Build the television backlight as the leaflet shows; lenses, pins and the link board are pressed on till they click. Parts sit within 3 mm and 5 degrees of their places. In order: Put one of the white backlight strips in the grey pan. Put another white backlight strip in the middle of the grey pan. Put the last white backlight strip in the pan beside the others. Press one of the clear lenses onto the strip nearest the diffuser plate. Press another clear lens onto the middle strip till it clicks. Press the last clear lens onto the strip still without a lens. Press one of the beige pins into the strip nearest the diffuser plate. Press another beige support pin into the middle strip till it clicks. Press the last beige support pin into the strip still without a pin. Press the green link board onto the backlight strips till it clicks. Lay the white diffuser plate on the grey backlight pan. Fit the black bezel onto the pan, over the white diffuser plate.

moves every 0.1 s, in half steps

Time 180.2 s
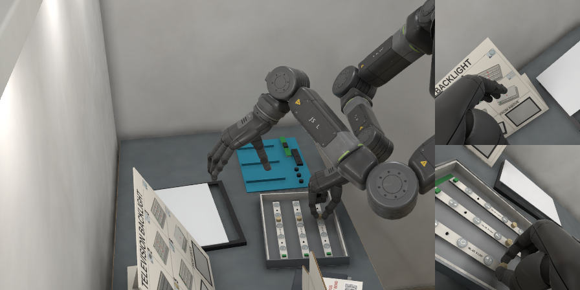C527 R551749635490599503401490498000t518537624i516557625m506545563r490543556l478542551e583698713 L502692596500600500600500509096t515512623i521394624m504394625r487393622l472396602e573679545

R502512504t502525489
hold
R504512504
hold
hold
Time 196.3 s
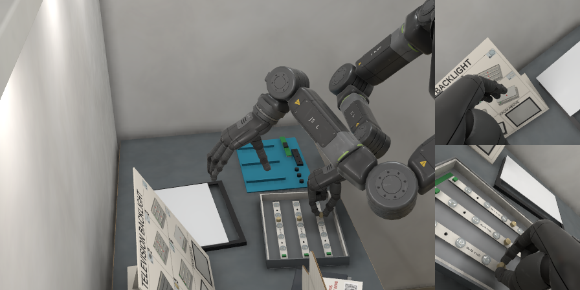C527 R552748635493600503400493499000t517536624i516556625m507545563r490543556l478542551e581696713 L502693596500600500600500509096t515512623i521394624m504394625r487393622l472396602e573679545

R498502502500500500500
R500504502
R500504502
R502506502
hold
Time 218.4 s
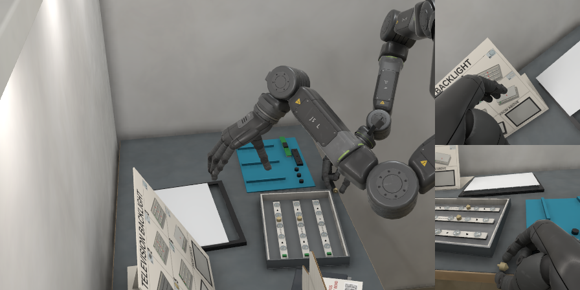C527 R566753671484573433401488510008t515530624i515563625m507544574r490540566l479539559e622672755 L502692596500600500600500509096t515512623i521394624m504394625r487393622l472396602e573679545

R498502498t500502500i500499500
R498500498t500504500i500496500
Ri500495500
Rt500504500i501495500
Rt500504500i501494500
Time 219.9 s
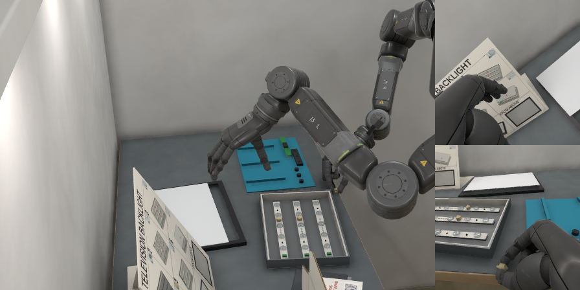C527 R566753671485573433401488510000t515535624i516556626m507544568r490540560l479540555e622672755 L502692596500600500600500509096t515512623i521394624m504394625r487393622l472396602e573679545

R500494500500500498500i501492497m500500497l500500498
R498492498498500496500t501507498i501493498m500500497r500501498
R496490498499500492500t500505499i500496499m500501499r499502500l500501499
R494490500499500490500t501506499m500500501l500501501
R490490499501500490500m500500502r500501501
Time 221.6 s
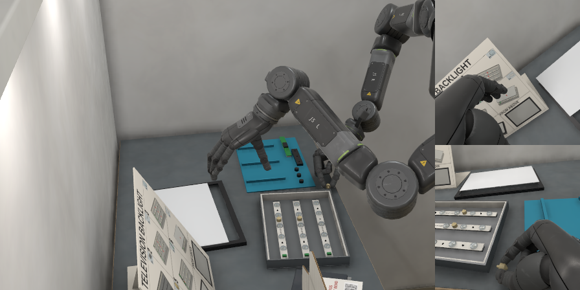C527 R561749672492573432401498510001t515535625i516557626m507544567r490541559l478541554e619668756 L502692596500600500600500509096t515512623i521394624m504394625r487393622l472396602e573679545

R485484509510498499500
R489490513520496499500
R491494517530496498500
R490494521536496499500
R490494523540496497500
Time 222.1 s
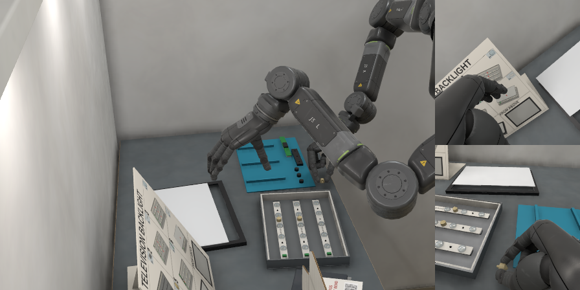C527 R557747677494584446400498508001t515535625i516557626m507544567r490541559l478541554e615663757 L502692596500600500600500509096t515512623i521394624m504394625r487393622l472396602e573679545

R490494525540494497500
R490494525540494497500
R490496525540494499500
R490496523542494499500
R490496523542494499500
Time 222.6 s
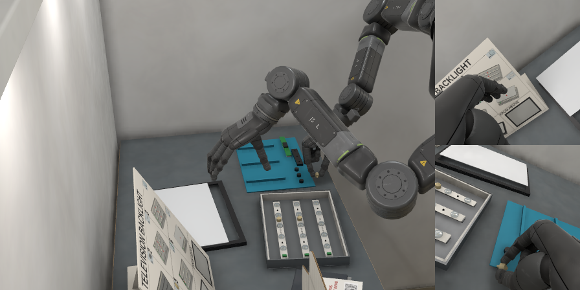C527 R554747684497597476400498503001t515535625i516557626m507544567r490541559l478541554e611661757 L502692596500600500600500509096t515512623i521394624m504394625r487393622l472396602e573679545

R490494523540494501500
R490496523540496501500
R490496523540496501500
R488498523542494501500
R488498525542494501500e471518484
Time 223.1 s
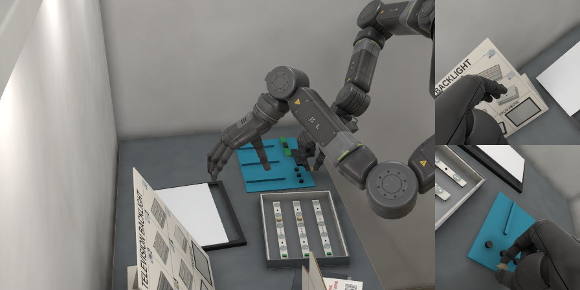C527 R552746691498600506400498498001t515535625i516557626m507544567r490541559l478541554e606665754 L502693596500600500600500509096t515512623i521394624m504394625r487393622l472396602e573679545

R488498523542496503500
R490498523540496503500
R490498523540496503500
R490498525540496503500
R490500523540494505500
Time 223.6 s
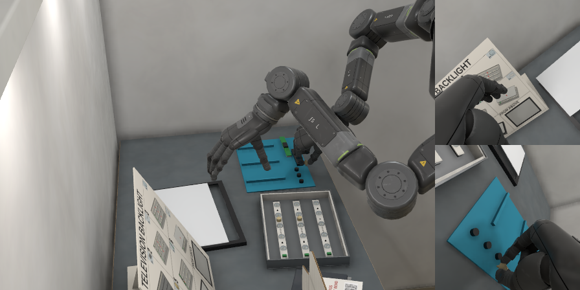C527 R548746699495591542400497493001t515535625i516557626m507544567r490541559l478541554e600671749 L502693596500600500600500509096t515512623i521394624m504394625r487393622l472396602e573679545

R492500525542494505500
R492502525540496505500
R492500523538496505500
R492500522534496504500
R495500518528496504500
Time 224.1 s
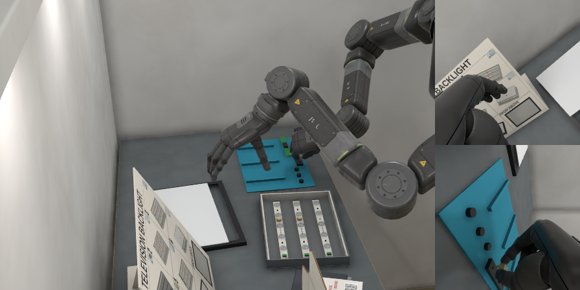C527 R546746707489573568401497488001t515535625i516557626m507544567r490541559l478541554e596676745 L502693596500600500600500509096t515512623i521394624m504394625r487393622l472396602e573679545

R497500512522498504500
R500498506e489504491
Rt500505498i501494498m500500501r500500501l500499501
hold
R502498498
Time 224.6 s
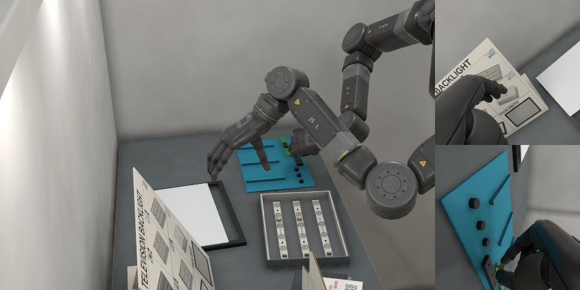C527 R545746709488566575401497487001t515535625i516557626m507544567r490541560l478540554e594678743 L502693596500600500600500509096t515512623i521394624m504394625r487393622l472396602e573679545

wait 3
R502498500
hold
hold
R502498498
hold
hold
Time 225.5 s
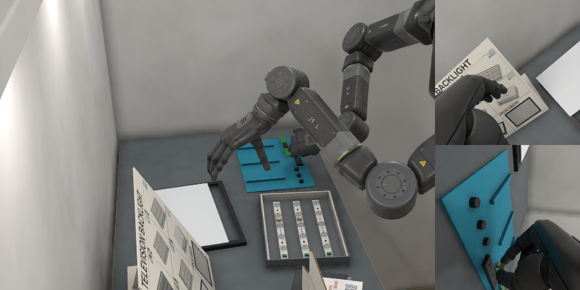C527 R545746709488566574401497487001t515534624i516557626m507544568r490541560l478540555e595678743 L502693596500600500600500509096t515512623i521394624m504394625r487393622l472396602e573679545

R502504496
R502508494
R502510494
R502508496
R504506498
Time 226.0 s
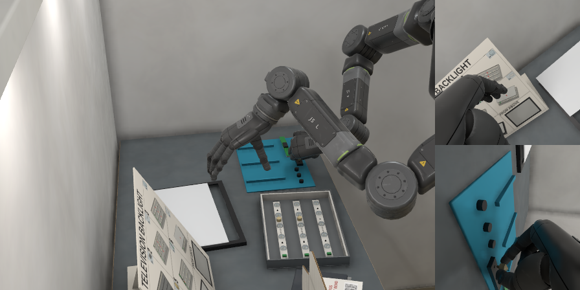C527 R545749708488566574401497487001t515534624i516557626m507544568r490541560l478540555e594679742 L502693596500600500600500509096t515512623i521394624m504394625r487393622l472396602e573679545

R504504500
R502504500
hold
R502502498
R502502496
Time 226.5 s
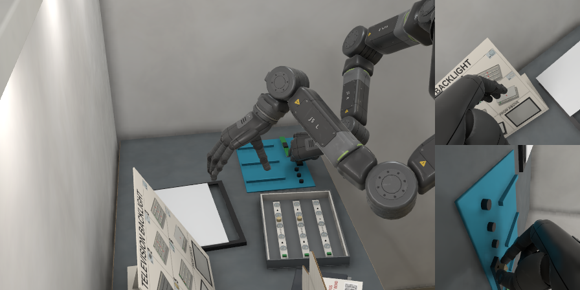C527 R545750709488566574401497487001t515534624i516557626m507544568r490541560l478540555e594679742 L502693596500600500600500509096t515512623i521394624m504394625r487393622l472396602e573679545

hold
hold
hold
Rt500503499i500498499
Rt501500500i500499500
Rt500499500i500501500
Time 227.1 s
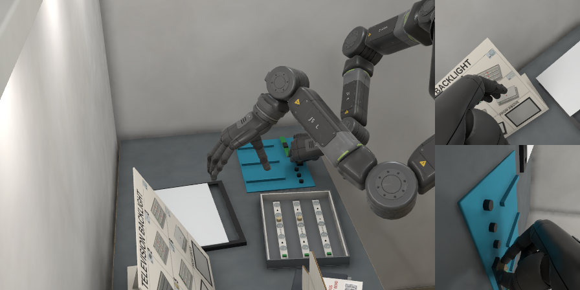C527 R545750708488566574401497487002t515534624i516558626m507544568r490541560l478540555e594680742 L502693596500600500600500509096t515512623i521394624m504394625r487393622l472396602e573679545

Rt500498500i500501500
Rt500498500i500502500
Rt500497500i500503500
Rt500497500i499505500m500500502r500500502l500500502
Rt500499500m500499504r500499503l501499502
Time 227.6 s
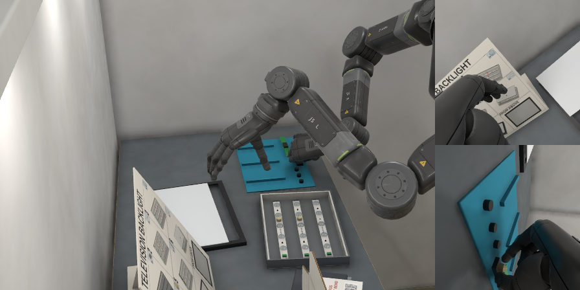C527 R545750708488566574401497487007t515530624i516561626m507544568r490541561l478540555e594680742 L502693596500600500600500509096t515512623i521394624m504394625r487393622l472396602e573679545

Rr500498503l501499503
Ri500501499m500499503r500499503
Rm499500502l500500502
Rm499500502
Rr500500501l500500501
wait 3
R502496500496500500500
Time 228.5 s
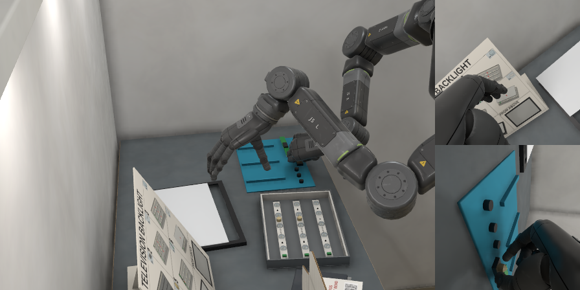C527 R545750708488566574401497487008t515530624i515563625m506543574r490540566l478539559e594680742 L502693596500600500600500509096t515512623i521394624m504394625r487393622l472396602e573679545

R502492502488500499500
R502490504476500498500
R502490504466500498500
R504490506458500495500
R502490506456500497500
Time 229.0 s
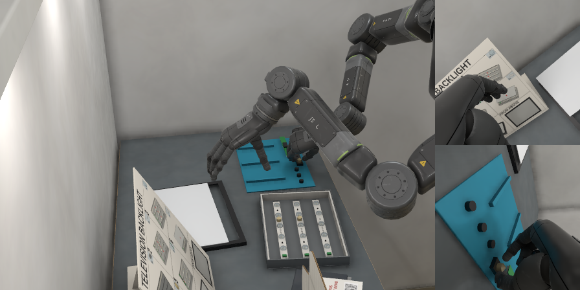C527 R545750709489580559401496487008t515530624i515563625m506543574r490540566l478539559e599673748 L502693596500600500600500509096t515512623i521394624m504394625r487393622l472396602e573679545

R501490508456500497500
R501492508456500497500
R501492508458500497500
R501496508456500497500
R501498508458498497500
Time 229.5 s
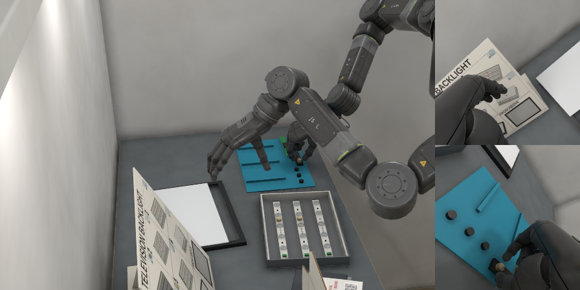C527 R545749710492597523401494489008t515530624i515563625m506543574r490540566l478539559e608660756 L502693596500600500600500509096t515512623i521394624m504394625r487393622l472396602e573679545

R502498506462498497500
R502498504466500498500
R502498504472500498500
R502498504482500499500
hold
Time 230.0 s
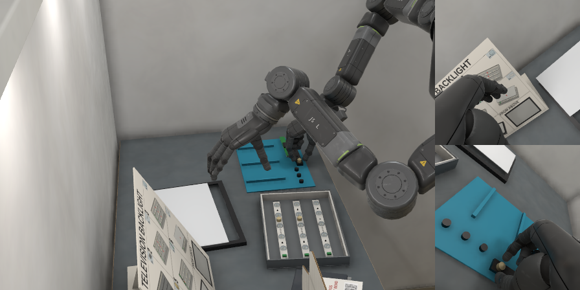C527 R545749710494600500401494490008t515530624i515563625m506543574r490540566l478539559e613654759 L502692596500600500600500509096t515512623i521394624m504394625r487393622l472396602e573680545

hold
R500498498500500500500
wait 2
R502498498t500503500i500499500
Rt500505500i500497500
R502498496t500505500
Rt500505500i500496500
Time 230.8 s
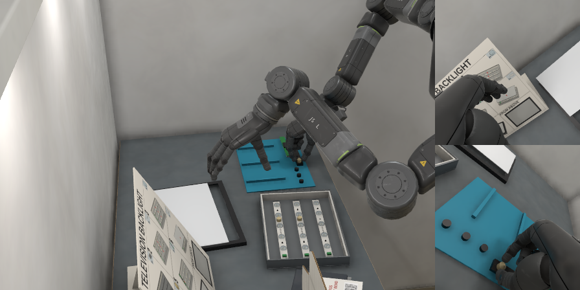C527 R545749710494600500401494490002t515535625i516561625m506543574r490540566l478539559e613653759 L502693596500600500600500509096t515512623i521394624m504394625r487393622l472396602e573680545

Rt500505500i500496500
Rt500499500
Rt501504498
Rt501509497i501494498m500500498r500501498l501501498
Rt502513496i502490496m500500497r500500497
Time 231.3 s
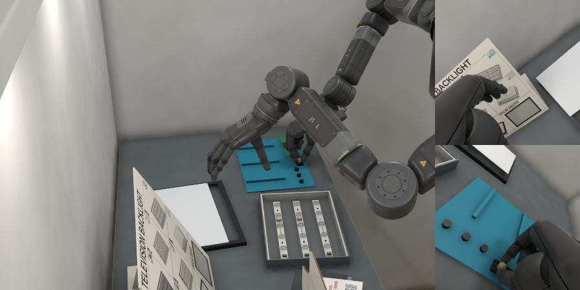C527 R545749710494600500401494490000t515536624i516559625m506543573r490540565l479539558e613654759 L502693596500600500600500509096t515512623i521394624m504394625r487393622l472396602e573679545

Rm500500497r500500497l501500497
Ri502490496m500500497r500500497l500500498
Rm500500497r500500497l500500498
Rm500500497r500500497l500500498
hold
Ri501490497m500500497r500501497l500501498
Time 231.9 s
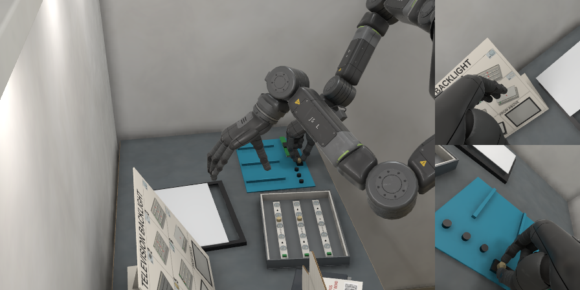C527 R545749710494600500401494490000t515537624i516558625m506544568r490540560l479540554e613654759 L502692596500600500600500509096t515512623i521394624m504394625r487393622l472396602e573680545

hold
Rm500500497l500501498
Rm500500497r500501498l500501498
hold
R500494498t502510497i501491497m500501498r499501499l500501499
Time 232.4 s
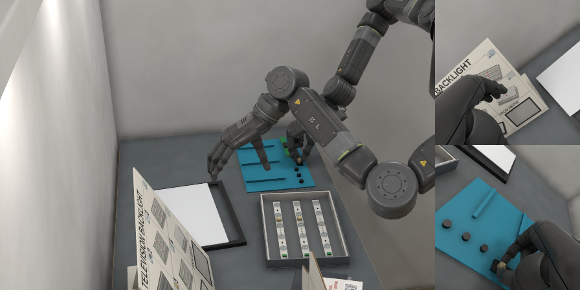C527 R545749710494600500401494490000t515537624i516559625m506544564r490541556l478541551e613654759 L502692596500600500600500509096t515512623i521394624m504394625r487393622l472396602e573680545

R500492498i501492497r499502499
R500490498
R500484494t501509497
R501476484
R500470468i501492498
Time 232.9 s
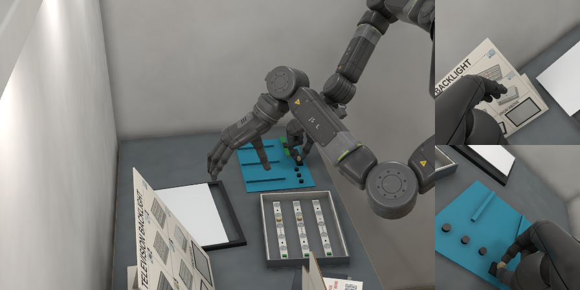C527 R545747709494600500401494490000t515537624i516559625m506545563r490543556l478542551e614653759 L502692596500600500600500509096t515512623i521394624m504394625r487393622l472396602e573679545

R498468448
R499472426
R506482412500502500500e463536483
R511492403500504500500e452548474
R511496401500504500500
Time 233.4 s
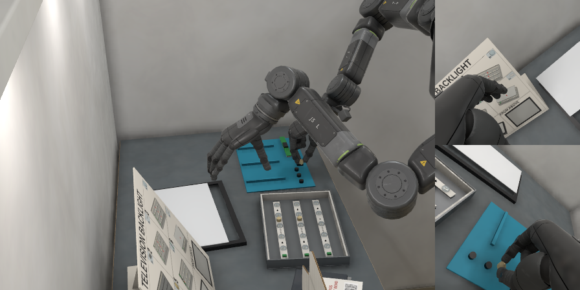C527 R546742692494600500401494491000t515537624i516559625m506545563r490543556l478542551e607659756 L502692596500600500600500509096t515512623i521394624m504394625r487393622l472396602e573679545

R511498401500504500500t501507498
R513498403500504500500
R513498401500504500500
R513498401500504500500
R513498401500504500500e445568430
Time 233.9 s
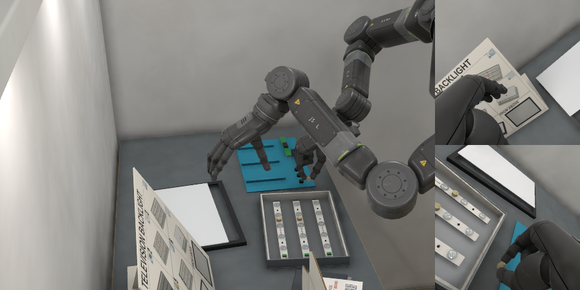C527 R548742669494600500400494495000t515537624i516559625m506545563r490543556l478542551e595676744 L502693596500600500600500509096t515512623i521394624m504394625r487393622l472396602e573679545

R513498401500504500500e445564424
R511498401500504502500e450560418
R513498403
R513504409500502500500
R512514423
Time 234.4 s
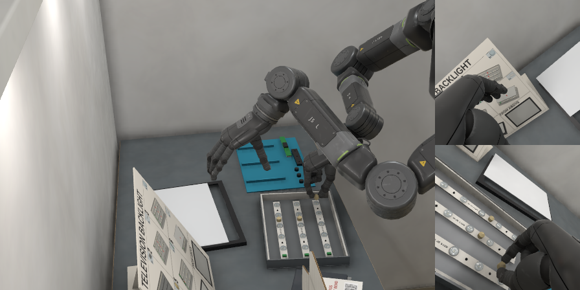C527 R551742645494600500400494498000t515537624i516559625m506545563r490543556l478542551e584690725 L502693596500600500600500509096t515512623i521394624m504394625r487393622l472396602e573679545

R508518440500502500500
R507520454
R504514470e490512469
Re493502485
hold
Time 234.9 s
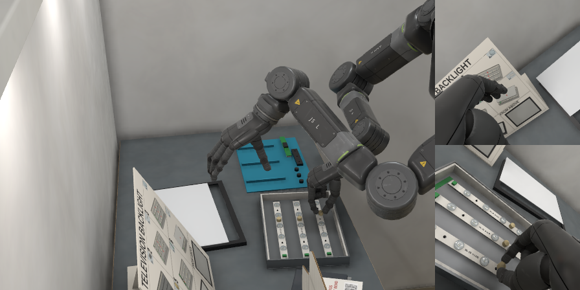C527 R552746635494600500400494499000t515537624i516559625m506545563r490543556l478542551e582696715 L502693596500600500600500509096t515512623i521394624m504394625r487393622l472396602e573679545

hold
hold
hold
R502500500500500506500
R504504500497500512500
R506506500495500516500
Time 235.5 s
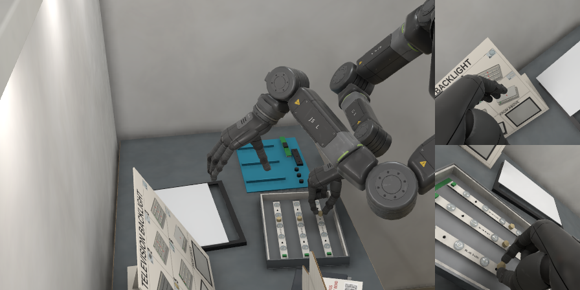C527 R552747635489599499401489499000t515537624i516559625m506545563r490543556l478542551e582696715 L502693596500600500600500509096t515512623i521394624m504394625r487393622l472396602e573679545

R506506500495500516500
R504504500495498512500
R502504502
R500504502
R500504500
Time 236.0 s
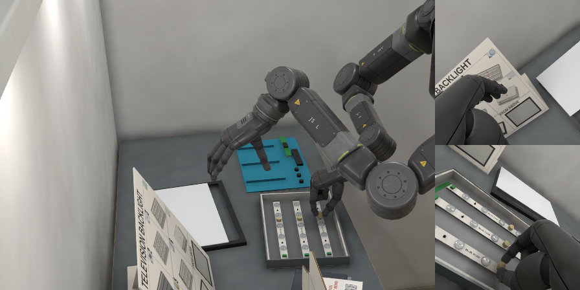C527 R552748635483598496402483498000t515537624i516559625m506545563r490543556l478542551e585697717 L502693596500600500600500509096t515512623i521394624m504394625r487393622l472396602e573679545

R502504500
R504504500
R504504502
hold
hold
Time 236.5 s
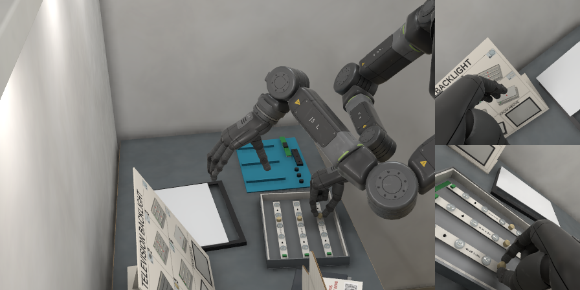C527 R552749636483598496402483498000t515537624i516559625m506545563r490543556l478542551e585697717 L502693596500600500600500509096t515512623i521394624m504394625r487393622l472396602e573679545

R502502500
Rt501507498i502491496
Rt502515495i503483493m500500502r500499501l501499501
R502502500502502500500t503526489i505474487r500499502
R502502500504502500500t504532485i506470484m500500501r500500501
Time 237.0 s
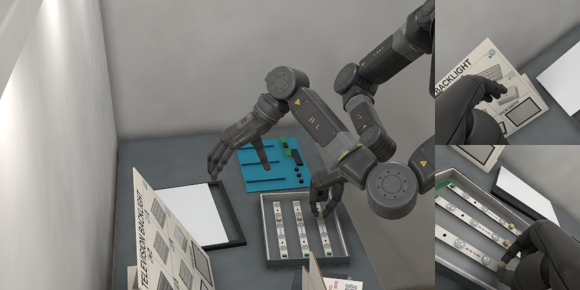C527 R552749636483598497402483499000t515538624i516558624m506544564r490542557l478541552e585697717 L502693596500600500600500509096t515512623i521394624m504394625r487393622l472396602e573679545

Rm500500499
Rr500501499l500501499
R502502498502500498500i506470484
hold
hold
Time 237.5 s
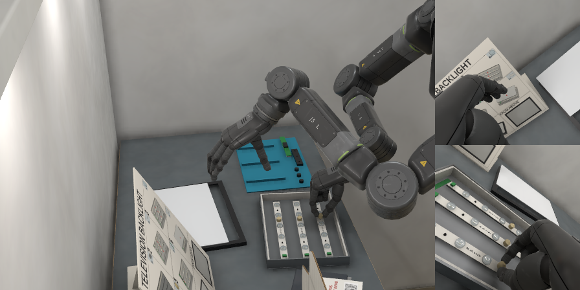C527 R552749636483599499401483499000t514538624i516558624m506544563r490543556l478542551e585698716 L502693596500600500600500509096t515512623i521394624m504394625r487393622l472396602e573679545

hold
R502500500t504525489i505476488r500500499
R502496500t504520492i504480492
R500494500t503517494i503483494
R500490500t503514495i499485494m500501500
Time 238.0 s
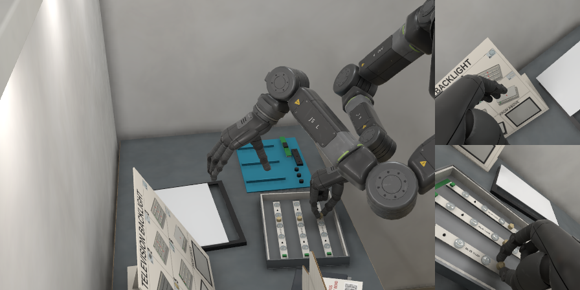C527 R552749636483599499401483499000t511540623i525556625m506544563r490543556l478542551e585698716 L502693596500600500600500509096t515512623i521394624m504394625r487393622l472396602e573679545

R501480510t507509497i493489495
R500470526502498498500t508505499i497494498
R496466554502498494500t506505499i499497499m500500501r500500501l500499501e498462552
R492470576503498492500i500498499m500499502r500499502l501499502e507446575
R491480596500498494500t499506498m500499503r500499502e521436592
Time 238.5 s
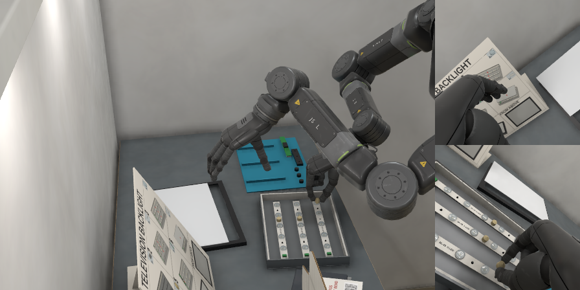C527 R551742647487599500401487497000t517537624i516559625m506545564r490542557l478541552e585691725 L502692596500600500600500509096t515512623i521394624m504394625r487393622l472396602e573679545

R492490604500496496500t499505499r500499502l501499502e537432595
R492496608500496498500t499504499m500500502e547426594
R492496610500496498500i501495499r500500501e554422588
R492498608500496498500r500500501e556420578
R492498606500496496500m500500501l500500501
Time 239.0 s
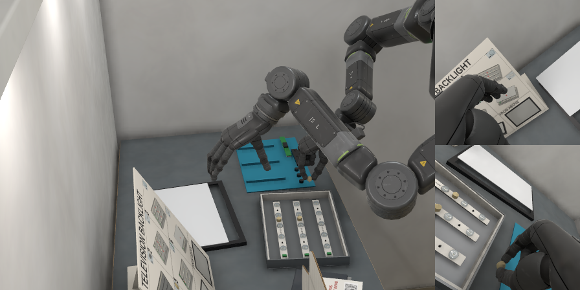C527 R548742673489599499401489494000t516537625i516560625m506544567r490541559l479540554e596674746 L502693596500600500600500509096t515512623i521394624m504394625r487393622l472396602e573680545

R490496606500496498500
R490498606500496498500
R492500608500496498500
R492500606
R493504594500498498500
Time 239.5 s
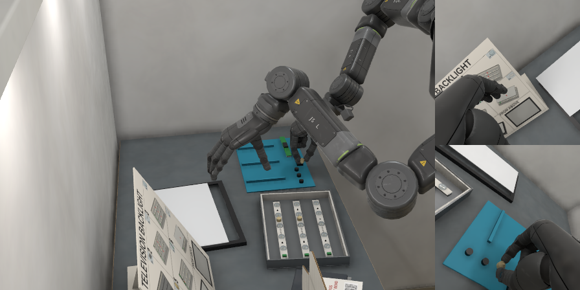C527 R546742699491600499401491491000t516537625i516559625m506544567r490541560l478540554e610656758 L502692596500600500600500509096t515512623i521394624m504394625r487393622l472396602e573679545

R496510578
R498516558
R499516542
R500510522
hold
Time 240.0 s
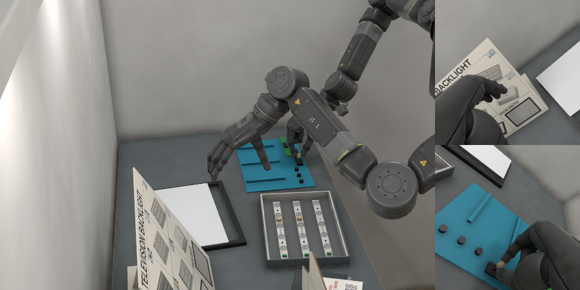C527 R545746711492600499401492490000t516537625i516559625m506544567r490541560l478540554e615650760 L502693596500600500600500509096t515512623i521394624m504394625r487393622l472396602e573679545

hold
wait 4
R500496496
hold
hold
hold
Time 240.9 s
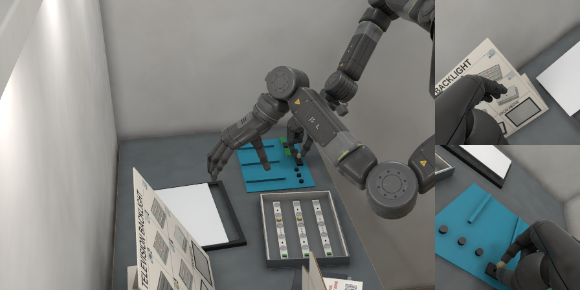C527 R545745710492600499401492491000t516537625i516559625m506544567r490541560l478540554e615651760 L502693596500600500600500509096t515512623i521394624m504394625r487393622l472396602e573679545

R504504500
R508510501
R506512500
R502510500
R500506500
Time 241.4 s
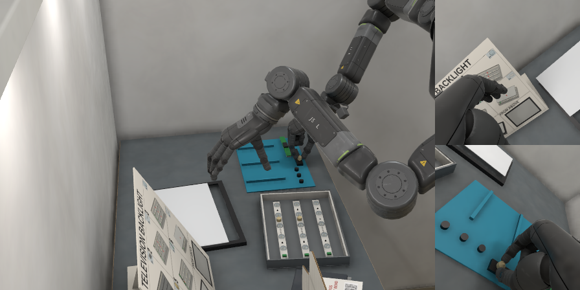C527 R546748711492600499401492491000t516537625i516559625m506544567r490541560l478540554e614652760 L502692596500600500600500509096t515512623i521394624m504394625r487393622l472396602e573679545

R500504500
R500502498
R502502498
R502502498
R502502498
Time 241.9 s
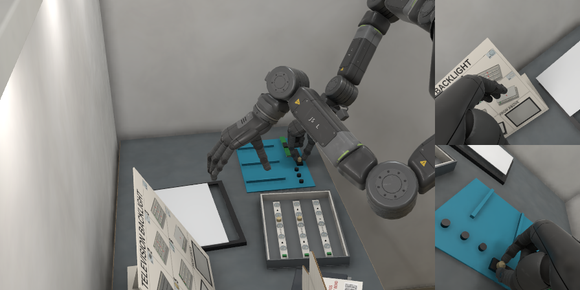C527 R546749711492600499401492491000t516537625i516559625m506544567r490541560l478540554e614652759 L502692596500600500600500509096t515512623i521394624m504394625r487393622l472396602e573679545

R500502498
hold
hold
hold
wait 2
R502496500t499504499
